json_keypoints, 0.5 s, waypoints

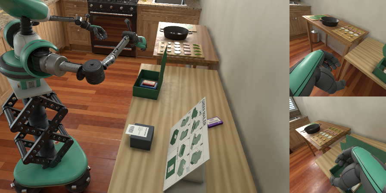R 632 -214 347, 18 68 -71, 97 -26 1, 39, tips 15 20 125, 21 74 125, 4 74 125, -13 75 121, -28 76 109. L 617 221 256, 20 -68 -70, -96 -27 0, 39, tips 15 -20 124, 21 -74 125, 4 -74 125, -13 -74 121, -27 -77 110. Base. Camera -210 -1364 935, 52 64 -57, 80 -60 5
{"right": {"points": [609.9, -295.8, 431.8, 603.7, -206.3, 346.9, 660.5, -221.4, 347.2], "thumb": [15.1, 20.0, 124.5], "index": [20.8, 73.9, 125.1], "middle": [4.3, 73.6, 124.8], "ring": [-12.7, 74.9, 121.5], "little": [-27.8, 76.3, 109.4]}, "left": {"points": [593.7, 303.3, 340.0, 589.0, 213.1, 255.6, 645.3, 229.1, 255.7], "thumb": [15.0, -20.2, 124.3], "index": [21.1, -73.7, 125.0], "middle": [3.9, -73.9, 125.3], "ring": [-12.6, -74.3, 121.5], "little": [-27.2, -76.6, 109.7]}, "base": [0.0, 0.0, 0.000]}

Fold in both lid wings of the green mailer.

{"right": {"points": [608.5, -299.1, 431.7, 602.6, -209.4, 347.0, 659.0, -224.3, 347.4], "thumb": [15.5, 19.9, 124.0], "index": [20.8, 74.1, 125.1], "middle": [4.4, 73.8, 124.8], "ring": [-12.7, 74.7, 121.5], "little": [-27.9, 76.4, 109.4]}, "left": {"points": [592.5, 300.6, 341.4, 587.9, 210.7, 256.8, 644.4, 226.7, 257.0], "thumb": [15.2, -20.7, 124.3], "middle": [3.9, -73.6, 125.2], "ring": [-12.6, -74.0, 121.5], "little": [-27.3, -76.3, 109.7]}, "base": [22.8, 24.0, -0.067]}
